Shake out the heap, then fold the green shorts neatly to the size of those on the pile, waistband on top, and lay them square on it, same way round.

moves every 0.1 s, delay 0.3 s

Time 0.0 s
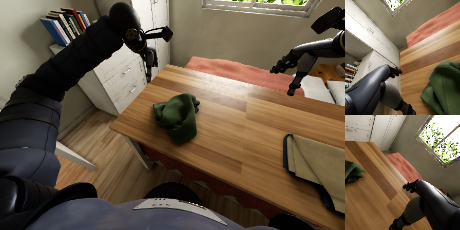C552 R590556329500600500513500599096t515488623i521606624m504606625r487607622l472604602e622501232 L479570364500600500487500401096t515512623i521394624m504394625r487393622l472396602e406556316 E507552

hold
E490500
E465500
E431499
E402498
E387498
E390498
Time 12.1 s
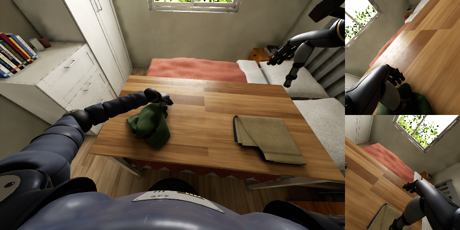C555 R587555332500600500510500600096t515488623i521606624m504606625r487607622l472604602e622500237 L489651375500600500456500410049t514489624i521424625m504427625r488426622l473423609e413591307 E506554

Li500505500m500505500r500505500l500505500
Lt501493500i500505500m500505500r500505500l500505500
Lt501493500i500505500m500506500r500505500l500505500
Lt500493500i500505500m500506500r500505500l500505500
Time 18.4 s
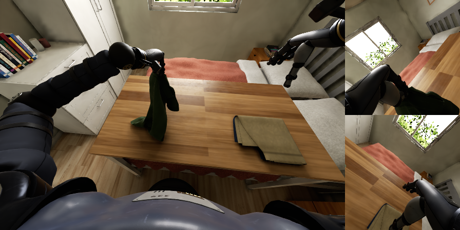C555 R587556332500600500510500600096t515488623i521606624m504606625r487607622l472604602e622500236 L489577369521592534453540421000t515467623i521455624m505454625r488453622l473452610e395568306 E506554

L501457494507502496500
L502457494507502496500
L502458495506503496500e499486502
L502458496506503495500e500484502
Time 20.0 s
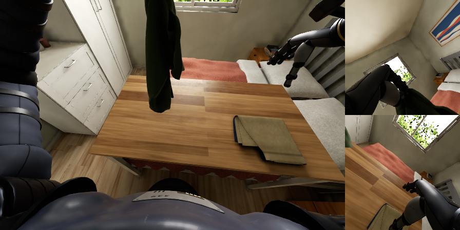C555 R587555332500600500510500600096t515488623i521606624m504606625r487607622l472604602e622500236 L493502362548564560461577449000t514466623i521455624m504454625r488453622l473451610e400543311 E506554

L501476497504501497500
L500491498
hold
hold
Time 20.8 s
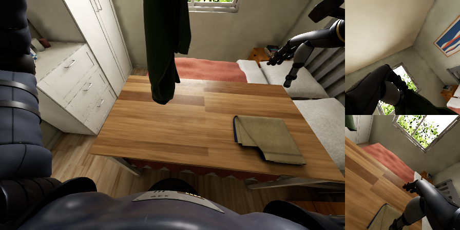C555 R587556332500600500510500600096t515488623i521606624m504606625r487607622l472604602e622500236 L494482360555554564465584459000t514465623i521454624m504454625r488453622l473452610e405536313 E506554

E495456
E492427
E490411
E491417
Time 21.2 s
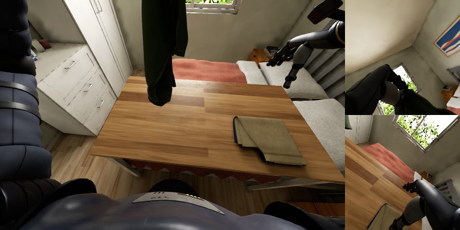C554 R587556332500600500510500600096t515488623i521606624m504606625r487607622l472604602e622500236 L494483360555554564465584459000t514465623i521454624m504454625r488453622l473452610e404537312 E506553

L499499500 E494444
hold
hold
L500499499
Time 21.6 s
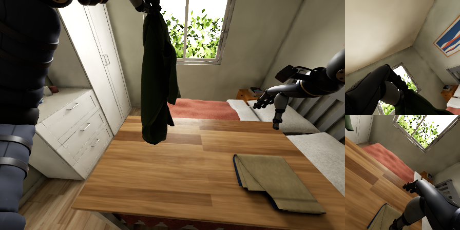C534 R583563331500600500506500600096t515488623i521606624m504606625r487607622l472604602e622507237 L489490356552554566467584458000t514465623i521454624m504454625r488453622l473452610e401543305 E504534

hold
hold
hold
hold
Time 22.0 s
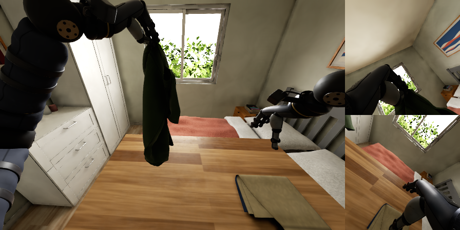C529 R582565332500600500505500600096t515488623i521606624m504606625r487607622l472604602e622509238 L488492355551554567467584457000t514465623i521454624m504454625r488453622l473451610e401546303 E503529

hold
hold
hold
hold
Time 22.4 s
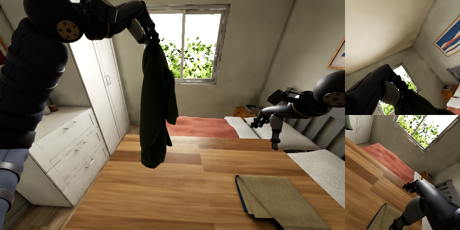C529 R582565332500600500505500600096t515488623i521606624m504606625r487607622l472604602e622509238 L488492355551554567467584457000t514465623i521454624m504454625r488453622l473452610e401546303 E503529

hold
hold
hold
hold
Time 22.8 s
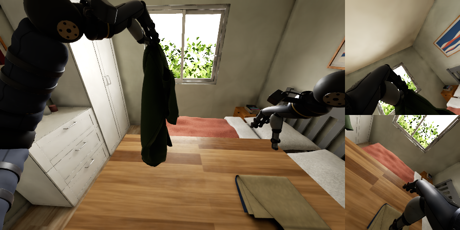C529 R582565332500600500505500600096t515488623i521606624m504606625r487607622l472604602e622509238 L488492355551554567467584457000t514465623i521454624m504454625r488453622l473451610e401546303 E503529

hold
hold
hold
hold
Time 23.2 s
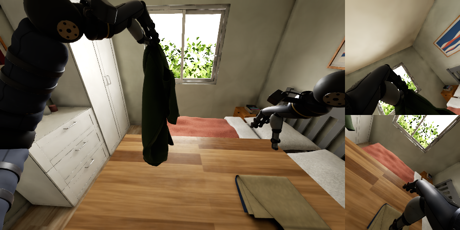C529 R582565332500600500505500600096t515488623i521606624m504606625r487607622l472604602e622509238 L488492355551554567467584457000t514465623i521454624m504454625r488453622l473451610e401546303 E503529

hold
hold
hold
hold
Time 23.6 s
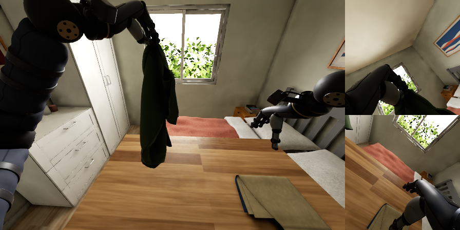C529 R582565332500600500505500600096t515488623i521606624m504606625r487607622l472604602e622509238 L488492355551554567467584457000t514465623i521454624m504454625r488453622l473452610e401546303 E503529

hold
hold
hold
hold
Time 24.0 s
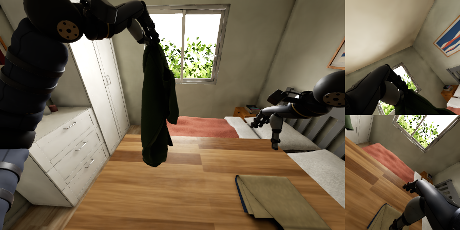C529 R582565332500600500505500600096t515488623i521606624m504606625r487607622l472604602e622509238 L488492355551554567467584457000t514465623i521454624m504454625r488453622l473452610e401546303 E503529

hold
hold
hold
hold
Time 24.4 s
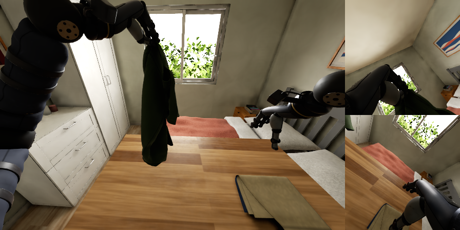C529 R582565332500600500505500600096t515488623i521606624m504606625r487607622l472604602e622509238 L488492355551554567467584457000t514465623i521454624m504454625r488453622l473452610e401546303 E503529

hold
hold
hold
hold
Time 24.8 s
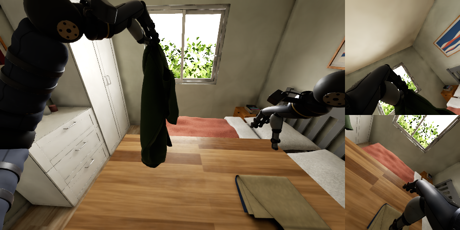C529 R582565332500600500505500600096t515488623i521606624m504606625r487607622l472604602e622509238 L488492355551554567467584457000t514465623i521454624m504454625r488453622l473452610e401546303 E503529

hold
hold
hold
hold
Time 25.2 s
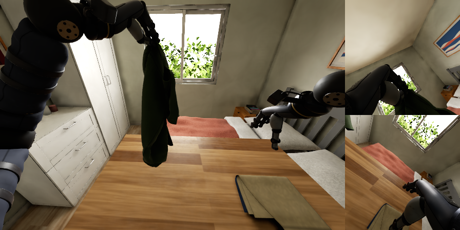C529 R582565332500600500505500600096t515488623i521606624m504606625r487607622l472604602e622509238 L488492355551554567467584457000t514465623i521454624m504454625r488453622l473452610e401546303 E503529

hold
hold
hold
hold
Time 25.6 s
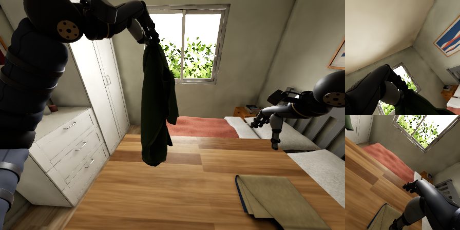C529 R582565332500600500505500600096t515488623i521606624m504606625r487607622l472604602e622509238 L488492355551554567467584457000t514465623i521454624m504454625r488453622l473451610e401546303 E503529

hold
hold
hold
hold
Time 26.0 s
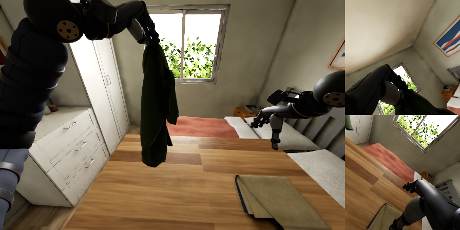C529 R582565332500600500505500600096t515488623i521606624m504606625r487607622l472604602e622509238 L488492355551554567467584457000t514465623i521454624m504454625r488453622l473451610e401546303 E503529

hold
hold
hold
hold
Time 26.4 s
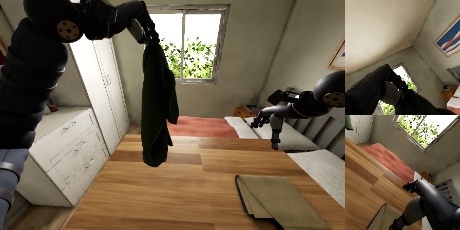C529 R582565332500600500505500600096t515488623i521606624m504606625r487607622l472604602e622509238 L488492355551554567467584457000t514465623i521454624m504454625r488453622l473452610e401546303 E503529

hold
hold
hold
hold
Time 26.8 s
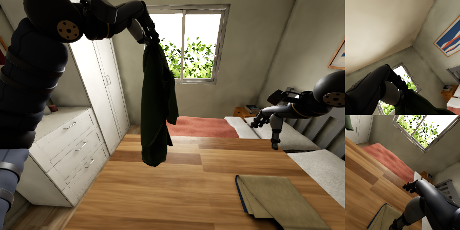C529 R582565332500600500505500600096t515488623i521606624m504606625r487607622l472604602e622509238 L488492355551554567467584457000t514465623i521454624m504454625r488453622l473452610e401546303 E503529

hold
hold
hold
hold
hold
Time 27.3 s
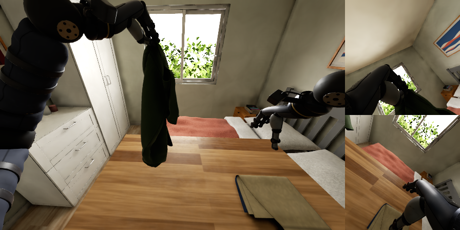C529 R582565332500600500505500600096t515488623i521606624m504606625r487607622l472604602e622509238 L488492355551554567467584457000t514465623i521454624m504454625r488453622l473452610e401546303 E503529

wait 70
R500499500
R503499501501501501500
R507498503503502502500
R512497505506503503500
R516496506507504504500e509510489
R519496507508504506500e510513487
R522495508510505507500e512518486
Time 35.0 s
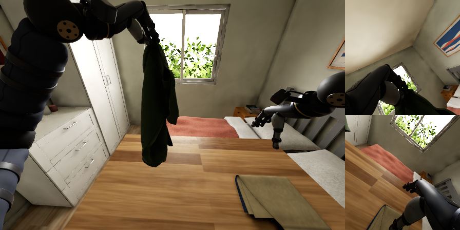C529 R584565333498600503507497600096t515488623i521606624m504606625r487607622l472604602e623511237 L488492355551554567467584457000t514465623i521454624m504454625r488453622l473452610e401546303 E503529

R525496509512505508500e514523485
R526497510513505509500e515527485
R525499510514505510500e516532486
R522502511515504511500e515536489
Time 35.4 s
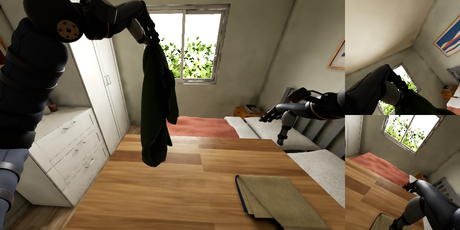C529 R593562337489598517515484598096t515488623i521606624m504606625r487607622l472604602e627517232 L488492355551554567467584457000t514465623i521454624m504454625r488453622l473451610e401546303 E503529

R518503513515503512500e514539493
R514504515516502512500e513543497
R508503517517500512500e511545501
R502500518518498512500e508544505
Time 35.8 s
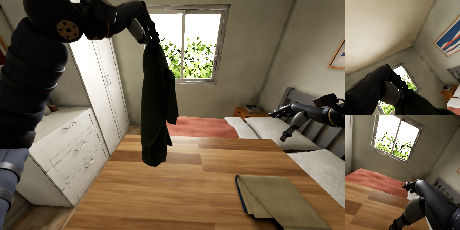C529 R602562343475589539525467591096t515488623i521606624m504606625r487607622l472604602e634531226 L488491355551554567467584457000t514465623i521454624m504454625r488453622l473452610e401545304 E503529

R498494519518497511500e506541509
R493488519518496510500
R488484519519494509500e502532518
R480482519519492508500e499529523
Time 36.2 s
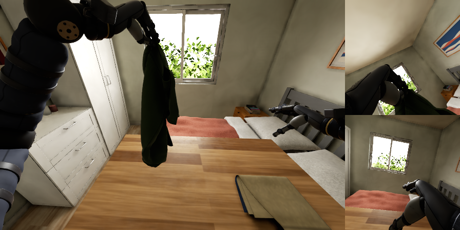C529 R605562351459569559532450580096t515488623i521606624m504606625r487607622l472604602e639550226 L488492355551554567467584457000t514465623i521454624m504454625r488453622l473452610e401546303 E503529

R473481518518490506500e497524528
R467481516517488504500e496518529
R466481513515488503500
R467482511513488501500
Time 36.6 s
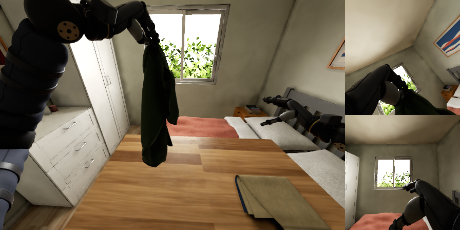C529 R597554360445545570532433567096t515488623i521606624m504606625r487607622l472604602e639565234 L488492355551554567467584457000t514465623i521454624m504454625r488453622l473452610e401546303 E503529

R468485508512488498500e494498527
R469486505511488496500e494498524
R469489503509488495500e494493523
R468489501508487494500e494488522
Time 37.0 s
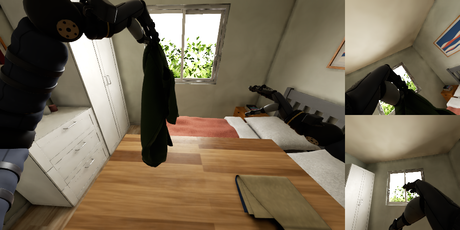C529 R582545365431528567522420556096t515488623i521606624m504606625r487607622l472604602e637569246 L488491355551554567467584457000t514465623i521454624m504454625r488453622l473452610e401545303 E503529

R468491499508487492500e494484521
R469493498507488491500e494482519
R471495496506488490500
R473497495505488488500
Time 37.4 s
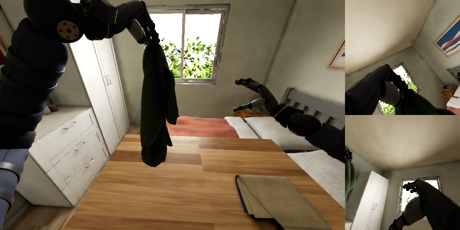C529 R567541366421526556504412547096t515488623i521606624m504606625r487607622l472604602e635566256 L488492355551554567467584457000t514465623i521454624m504454625r488453622l473451610e401546303 E503529

R477499494504489487500e493478513
R481500494503490487500e494476509
R484502493502491488500e494476507
R488503494501492488500e494478506
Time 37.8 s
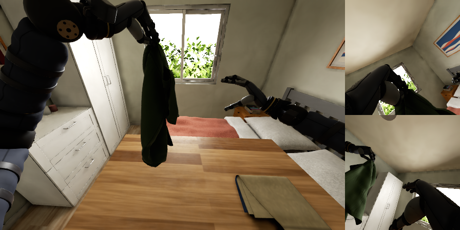C529 R555539364417535543481409537096t515488623i521606624m504606625r487607622l472604602e632558264 L488492355551554567467584457000t514465623i521454624m504454625r488453622l473451610e401546303 E503529

R492503494501493487500e494479505
R494503494501494487500e494480503
R497503495501495489500e495482501
R499502496500496490500e495483501
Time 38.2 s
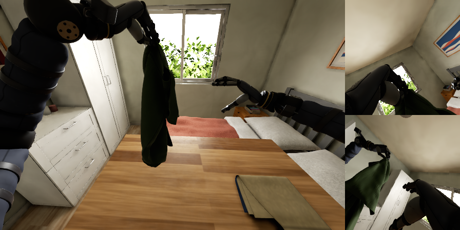C529 R548541361420550534459414531096t515488623i521606624m504606625r487607622l472604602e629548268 L488492355551554567467584457000t514465623i521454624m504454625r488453622l473451610e401546303 E503529

R501502497500497491500e496485500
R502502497500498492500
R502502497499498493500
R502502498499499495500
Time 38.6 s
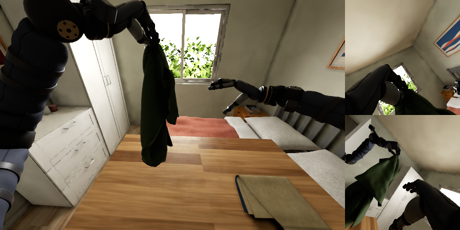C529 R548543359427562529444422527096t515488623i521606624m504606625r487607622l472604602e627540269 L488492355551554567467584457000t514465623i521454624m504454625r488453622l473452610e401546303 E503529

R502500499500500497500
R501500499
hold
hold
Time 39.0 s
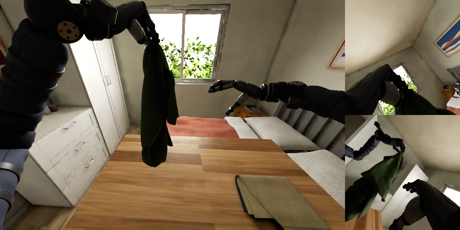C529 R549544358433569527436428526096t515488623i521606624m504606625r487607622l472604602e626536269 L488492355551554567467584457000t514465623i521454624m504454625r488453622l473452610e401546303 E503529

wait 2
Re498494499
Re496488498
Re495485498
R499500499500499499500e494484499
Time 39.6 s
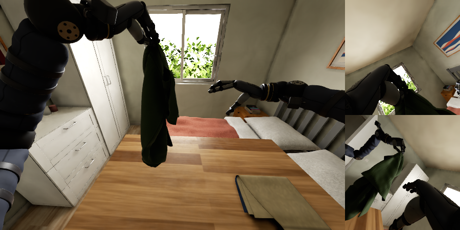C529 R549544358433569527436428526096t515488623i521606624m504606625r487607622l472604602e625536269 L488492355551554567467584457000t514465623i521454624m504454625r488453622l473452610e401546303 E503529

Re494484499
R500500500500500500500e493483498
R499499499498502502500t500507501i500493501m500492500r500493500l500495503e496488496 L499501500500499500500
R497497496494505504500t500504501i500497501m500499500r500494500l500496502 L498503502499496500500
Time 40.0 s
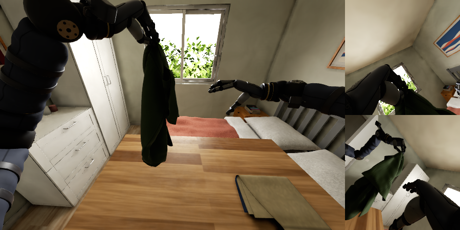C529 R549544358433570526435428526096t515488623i521606624m504606625r487607622l472604602e623530268 L488492355551554567467584457000t514465623i521454624m504454625r488453622l473451610e401546303 E503529

R496495494490508507500t500518504i500490503m500493501r500492500l500494503e508504490 L497504503499494500500
R495494494489509508500t500505500i500495500m500495500e510508489 L497504503499493501500
R496495494489510508500i500496500m500496500e509508489 L497505503499493501500
R495494494489509507500m500497499e508506489 L498506503499493500500
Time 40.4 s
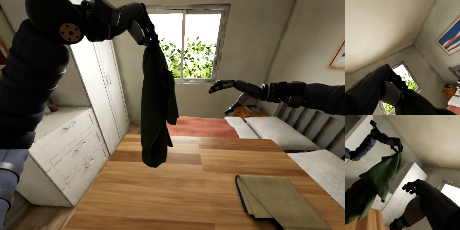C529 R548544357432569525440428534094t515493624i521602625m504603625r488601622l472599605e622525266 L487493356549555568469584455000t514465623i521454624m504453625r488453622l473452610e401546303 E503529

R494495494489509507500t500505501i500499500m500497500r500499500l500502499e506503490 L497506504499493500500
R494495494489509508500t501521501i500489501m500492500 L496505504499493501500
R495495494489509508500t500498500i500500499m500499500 L496504503499493501500
R495494494489509507500i500503499m500502500 L496504503499492500500
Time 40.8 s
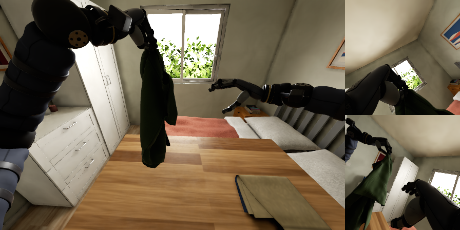C529 R545541355427564524455429554083t515498624i521596626m504597625r488597622l472595607e626528261 L485496358541556572473583451000t514465623i521454624m504453626r488453622l473452610e401545303 E503529

R495495494489509507500 L497505503499492500500
R495495494489509507500 L497505503500493501500
R495495494489509508500 L497505503499493501500
R494495494490509508500 L497505503499493500500
